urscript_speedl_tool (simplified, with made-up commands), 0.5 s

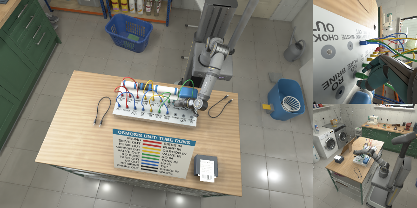R 160 1122 583, -1 81 59, -100 0 -3, 14, tips 11 21 104, 13 58 105, 5 37 57. Base. Camera 1191, 2 89 45, 100 -2 0

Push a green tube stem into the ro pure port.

speedl(in_tool([0.000, 0.000, 0.000, 0.00, 0.00, 0.00]), a=5)
rq_move(233)
set_thumb([0.001, 0.008, -0.001])
set_index([0.000, -0.012, 0.000])
set_middle([0.000, 0.001, 0.005])
set_base([0.000, 0.000, 0.000])
